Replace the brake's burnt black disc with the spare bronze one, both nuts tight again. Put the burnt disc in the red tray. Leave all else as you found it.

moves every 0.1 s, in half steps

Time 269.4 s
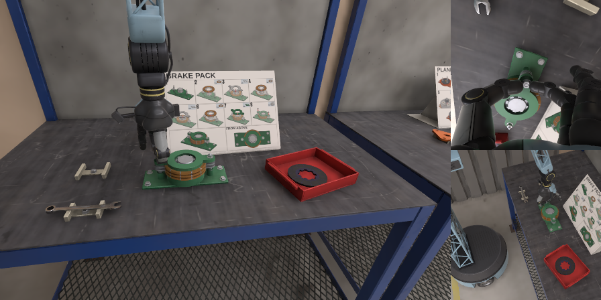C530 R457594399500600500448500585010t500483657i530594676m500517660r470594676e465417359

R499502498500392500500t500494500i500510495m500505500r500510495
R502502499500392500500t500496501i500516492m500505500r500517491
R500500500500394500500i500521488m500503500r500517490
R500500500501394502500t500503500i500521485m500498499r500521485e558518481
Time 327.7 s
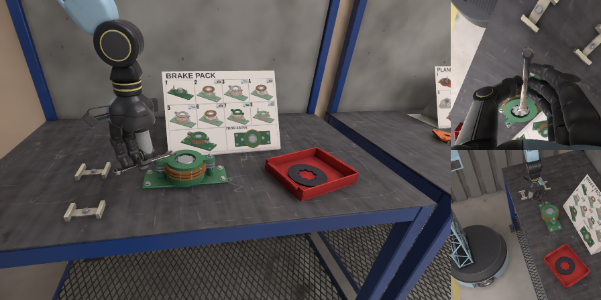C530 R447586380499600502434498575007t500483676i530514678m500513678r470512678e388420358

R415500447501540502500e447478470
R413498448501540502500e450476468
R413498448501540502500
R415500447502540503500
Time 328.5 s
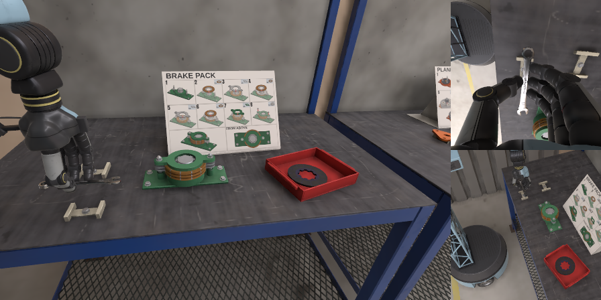C530 R416589361499600505479495598007t500483676i530514678m500513678r470512678e369415347

R493566495
R501568497
R500556500501500502500e483564510
R500534500e486542503
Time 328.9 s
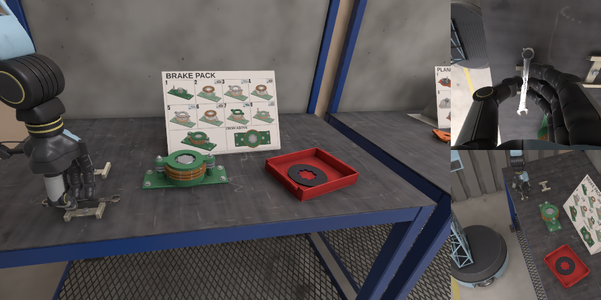C530 R415602361499600505480495598007t500483676i530514678m500513678r470512678e366428349

Re490518499
hold
hold
Ri500489496r500487494
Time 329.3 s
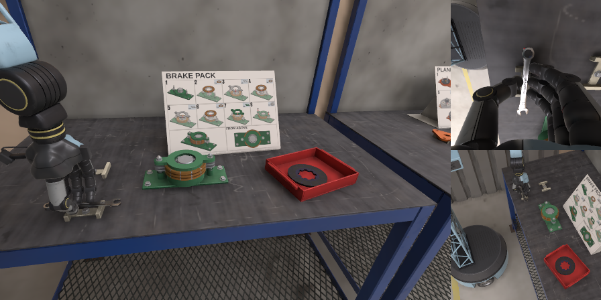C530 R415603361499600506480494598007t500483676i530514678m500513678r470512678e365431349

hold
hold
R500502500500502500500
R499506503
R499510503502502499500
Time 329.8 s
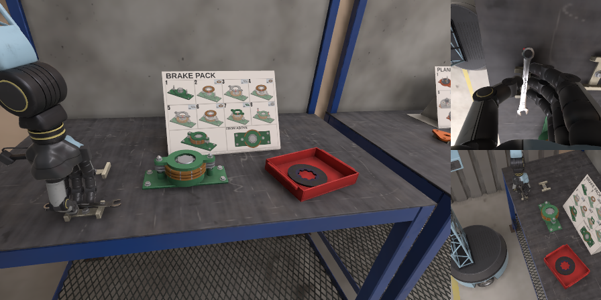C530 R415604361499600506481494598007t500483676i530514678m500513678r470512678e365431350

R499510503
R500508500
R500508500
R502508499
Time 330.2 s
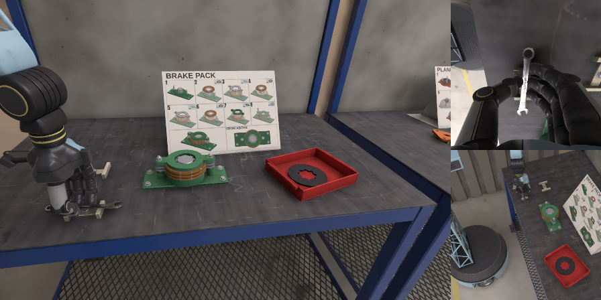C530 R415606361499600506482494598007t500483676i530514678m500513678r470512678e364433349

R500506500
hold
hold
Rt500520491i500490497m500485493r500488495
Rt500509496i500496498m500493497r500495498
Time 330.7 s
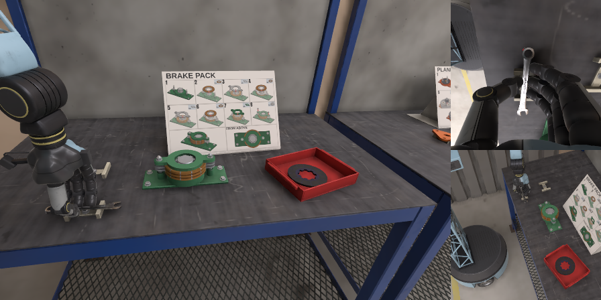C530 R415607361499600506482494598007t500483676i530514678m500513678r470512678e364434350

Rt500499500i500501500m500500501r500501500
Rm500501500
Ri500501500
Rt500500499i500502500m500501499r500501500
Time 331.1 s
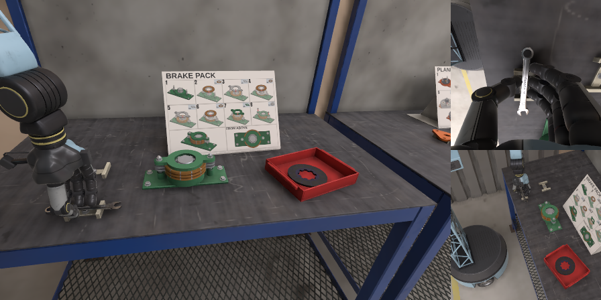C530 R415607361499600506482494598011t500480676i530515678m500514678r470514678e364434350

R501488502t500499500i500503500m500502500r500502500
R501474502t500495500i500508501m500507500r500507500
R500464500t500493500i500509500m500508500r500508500
R501468497t500495500i500505500m500506500
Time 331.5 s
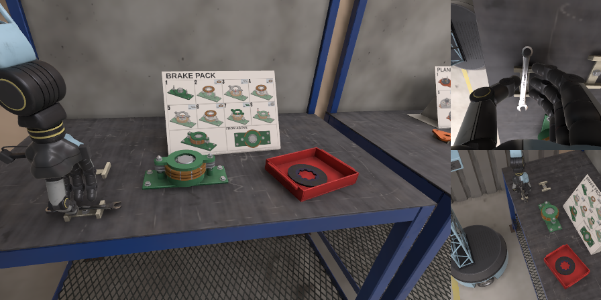C530 R415602361499600506482493598020t500477676i530521678m500520678r470519678e365430349

R500480500t500498500
hold
Rr500501500
hold
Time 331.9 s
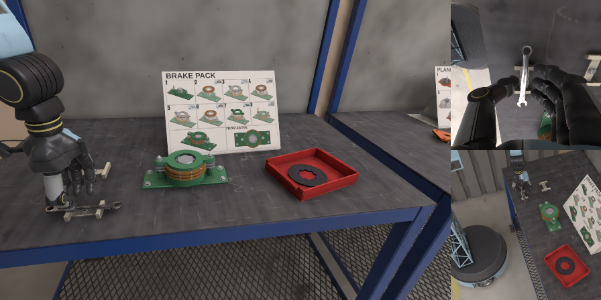C530 R415600361499600506482494598025t500474676i530523678m500523678r470523678e365427349

hold
R493492495t500497500i500503500m500504500r500504500
R484486493t500496500i500504500m500505500r500505500
R480482493r500504500e490480487
R483486494497500499500e491482489
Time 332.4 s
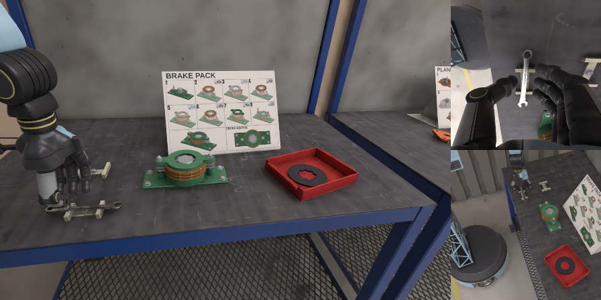C530 R412598360499600506482494598032t500471676i530526678m500527678r470527678e364424347

R489492497e493488492
Re499494498
hold
hold
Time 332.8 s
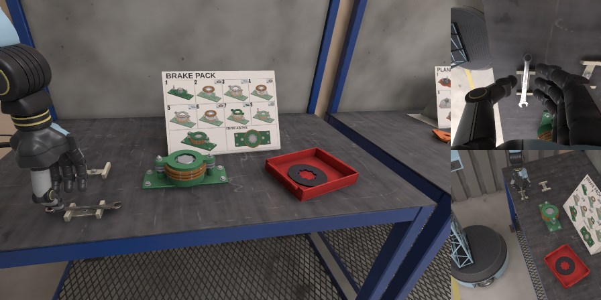C530 R411597360499600505482495598034t500471676i530527678m500528678r470528678e363423346

hold
R500502500t500504500i500496500m500496500r500496500
R501506502t500505500i500495500m500495500r500495500
R501510502t500505500i500495500m500495500r500495500
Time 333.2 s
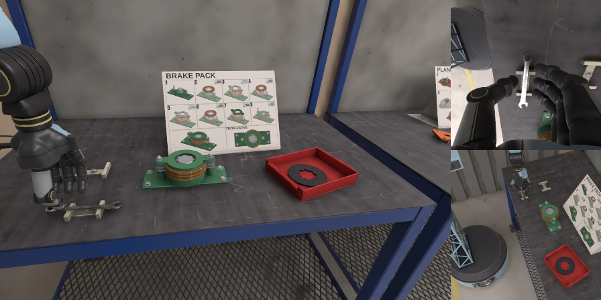C530 R411598360499600505482495598027t500474676i530524678m500524678r470524678e364423346

R501512502503500501500t500505500i500495500m500495500r500495500
R500510500t500505500i500495500m500495500r500495500
R500510500t500506498i500497499m500497499r500497499
R501512502500502500500t500501500i500499500m500499500r500499500
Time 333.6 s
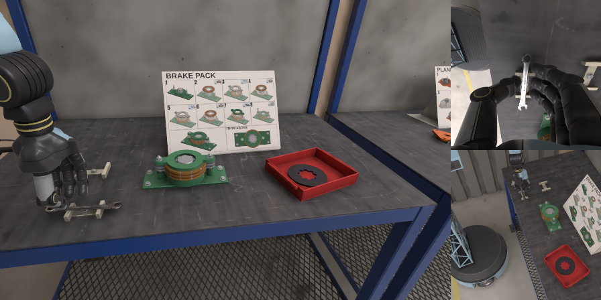C530 R411600360499600506482494598016t500480675i530519678m500519678r470519678e362426347

R503512501t500503499i500498500m500498500r500498500
R501510502t500509497i500495499m500495499r500495499
R498510501t500501500i500499500m500499500r500499500
R498510501t500498501i500501500
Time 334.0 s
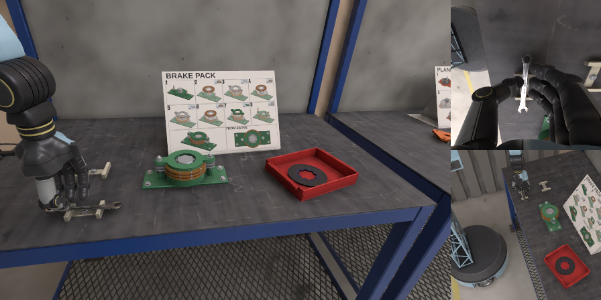C530 R411602361499600506483494598010t500483674i530516677m500517677r470517677e363428347

R501508502
R503506501
R502506499
R499506498
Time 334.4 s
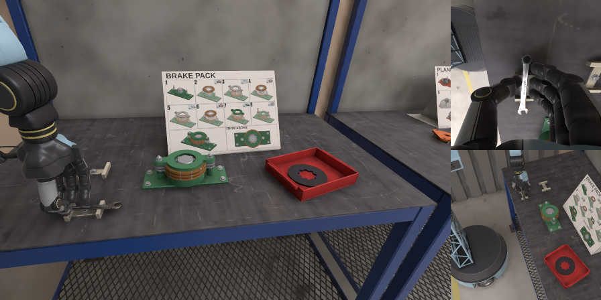C530 R411604361499600506483494598014t500480675i530518678m500518678r470518678e363430348

R499506498
R500504500
R500500500
hold
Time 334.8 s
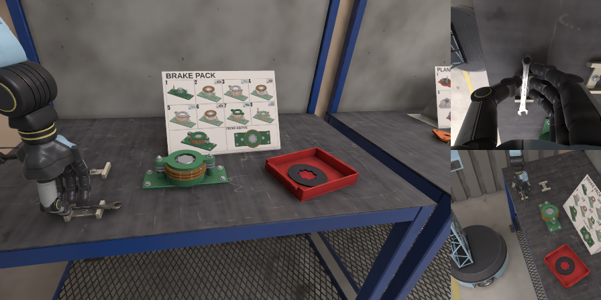C530 R411604361499600506483494598014t500480675i530518678m500518678r470518678e363430348

Rt500499501
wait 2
Rt500498500
Rt500497500i500501500m500501500r500502500
R507500501t500493500i500504500m500504500r500504500
R513500502t500493501r500504500
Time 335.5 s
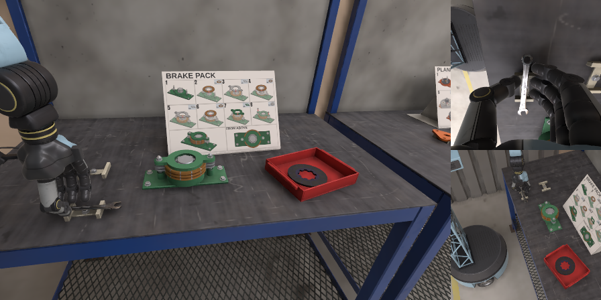C530 R412604361499600506483494598019t500477676i530520678m500520678r470520678e363430348

R518500504t500494501
R518502504t500498500
R514506501t500501500
R507510501t500502500
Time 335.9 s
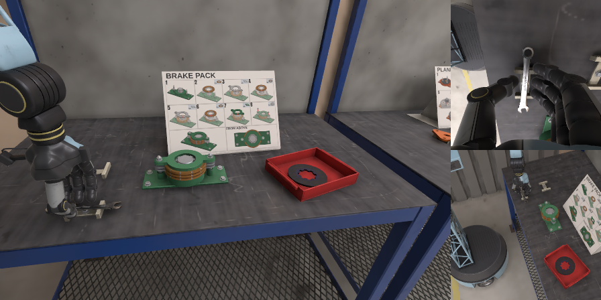C530 R415605361499600506483494598024t500474676i530522678m500522678r470522678e365431349

R503512501
R500512500
R500510500
hold
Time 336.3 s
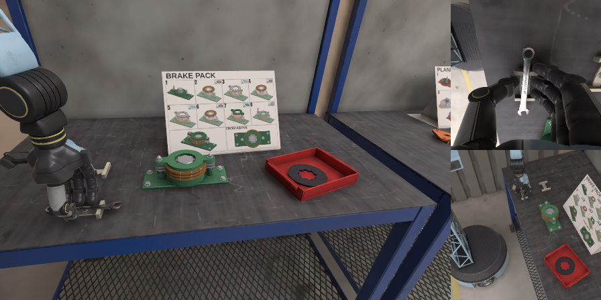C530 R415607361499600506482494598023t500475676i530521677m500522678r470522678e365434350

hold
Ri500501501
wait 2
Rt500503499i500499500m500498500r500498500
Rt500505500i500496500m500496500r500495500
Rt500505500m500496500
Rt500505500i500496500m500496500r500495500
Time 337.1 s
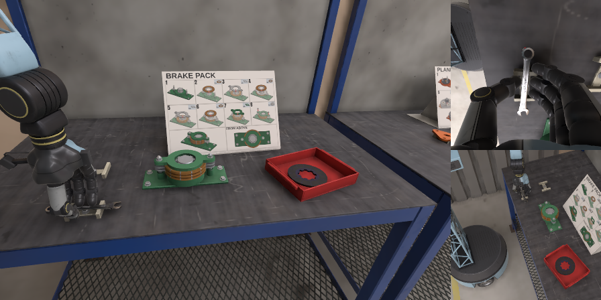C530 R415607361499600506482494598015t500479676i530519678m500518678r470518678e365434350

Rt500505500i500495500m500496500r500495500
Rt500505500i500495500m500496500r500495500
Rt500502500i500494500m500495500r500495500
Rt500500499i500494500m500501500r500500499
Rt500505498i500497499m500498499r500498499
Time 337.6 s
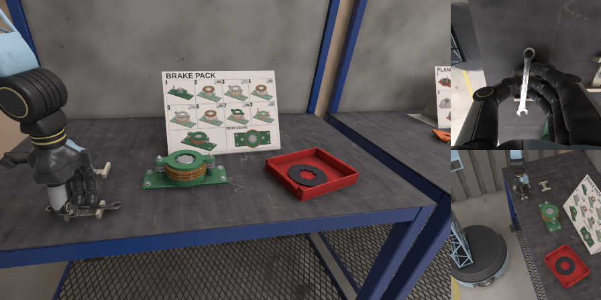C530 R415607361499600506482494598011t500481676i530516679m500515678r470514678e365434350

Rt500515494i500493496m500493497r500493497
Rt500523490i500489495m500488496r500488496
Rt500525488i500486494m500487495r500487495
Rr500487495
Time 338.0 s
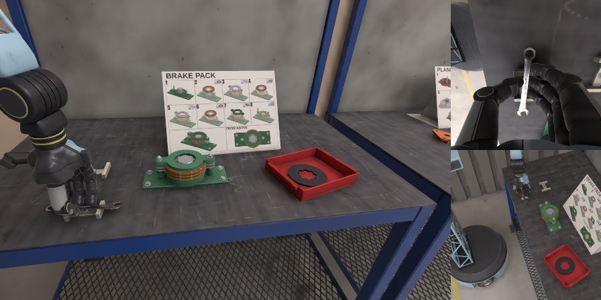C530 R415607361499600506482494598007t500484675i530516678m500515678r470513678e365434350

R502494499t500523489m500487495
R502482499
R502466499e501468493
R500452500t500521490i500488495m500488495
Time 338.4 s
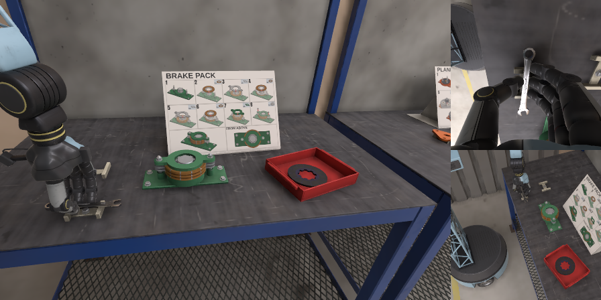C530 R415604361499600506483494598007t500484675i530516678m500515678r470514678e365431349

R500436500t500516493i500491496m500491496r500490496
R501422502t500518492i500489496m500489496r500489496e521414484
R514424508500494500500t500521490m500488495r500488495
R531442519500484500500t500523489i500487495m500487495r500486494
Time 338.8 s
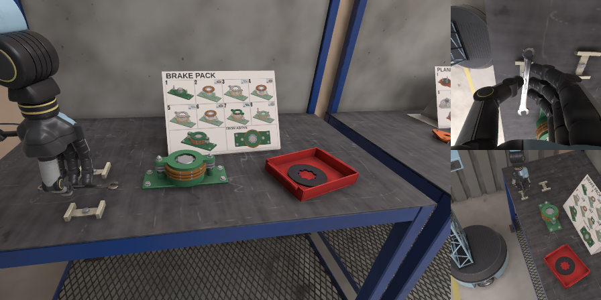C530 R416589362499600507481493598007t500484675i530516678m500515678r470514678e368416346

R555468533497474499500
R574488546496468497500e552500528
R584498551496462497500e550516532
R585500549497460499500e545524532
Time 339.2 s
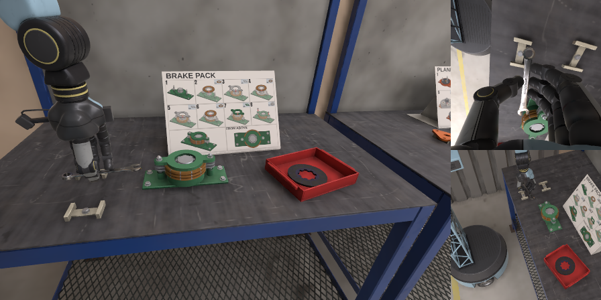C530 R429585370499600505461495592007t500484675i530516678m500515678r470514678e378414351

R583500550497460499500
R586500550499462498500
R586500550498462497500
R585500549498462497500
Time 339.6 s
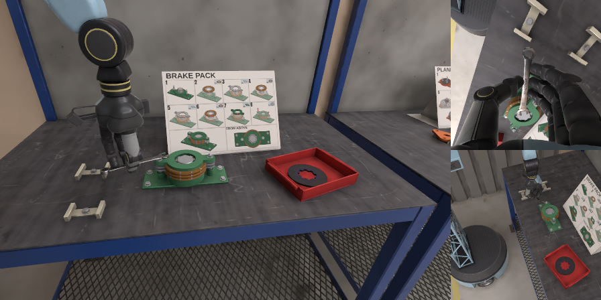C530 R446585380498600502437497578007t500484675i530516678m500515678r470514678e388419357

R583498550498462497500
R580498549499462498500
R573500544499466498500
R556500535501474497500
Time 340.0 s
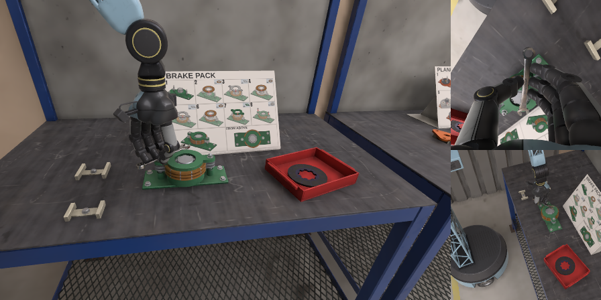C530 R462585389499600500419499558007t500484675i530516678m500515678r470514678e397424362

R536500519501466497500e544496510
R514498508502440499500e553472505
R505496504502420499500e551466501
R500498500500410500500
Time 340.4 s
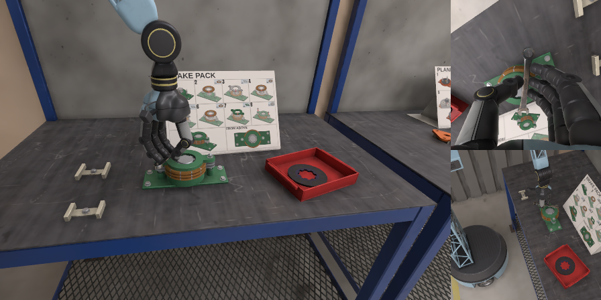C530 R467585392500600501405500531007t500484675i530516678m500515678r470514678e406422363

R496498500500408500500
R497500499500408500500
R500498500500408500500
R503498501500406500500
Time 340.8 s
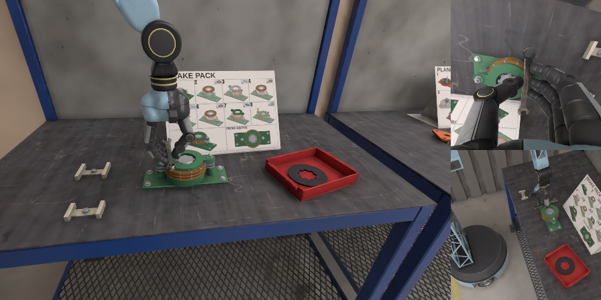C530 R467585392500600500408500460007t500484675i530516678m500515678r470514678e412418363

R500498500500404500500e546476497
R500500500500404500500
R500498500500404500500
R510498506500422500500
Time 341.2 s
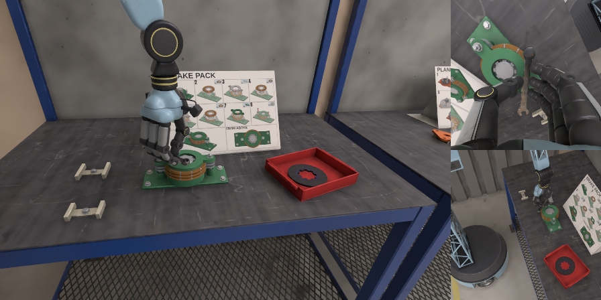C530 R467585392500600500454500411007t500484675i530516678m500515678r470514678e421414363

R528500517500450500500e523506503
R549500530500468500500e521520509
R568500540498468501500
R578500545498466501500
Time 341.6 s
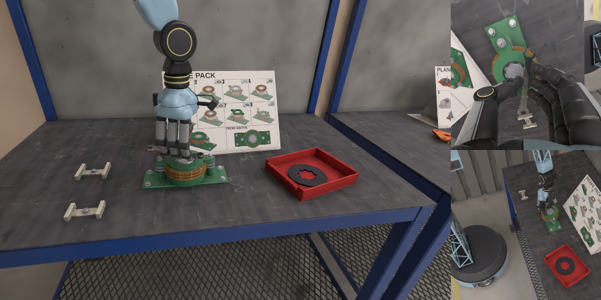C530 R476585397500600499483499401007t500484675i530516678m500515678r470514678e426417364

R582500548498464501500
R579500547500462500500
R580498549499462498500
R582500548499462498500
